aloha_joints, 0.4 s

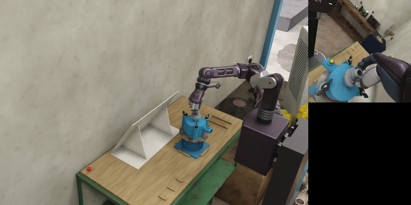R joints 111 55 -104 107 130 -65 -53, 424 -124 258, 0 -1 -100, -12 99 -1, 23, tips 13 21 105, 20 57 106, 5 57 105, -8 33 52, -18 33 47. Torso joints 740. Base. Camera -239 1192 1238, 49 -68 -54, -80 -60 5
[1.933, 0.957, -1.821, 1.869, 2.272, -1.136, -0.917, 0.28, 0.013, 0.021, 0.105, 0.020, 0.057, 0.106, 0.005, 0.057, 0.105, -0.008, 0.033, 0.052, -0.018, 0.033, 0.047, 0.740, 0.000, 0.000, 0.000]

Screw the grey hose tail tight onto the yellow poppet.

[1.989, 0.936, -1.904, 1.846, 2.347, -1.134, -1.021, 0.02, 0.013, 0.036, 0.100, 0.019, 0.050, 0.103, 0.005, 0.051, 0.103, -0.008, 0.034, 0.053, -0.018, 0.033, 0.047, 0.739, 0.000, 0.000, 0.000]
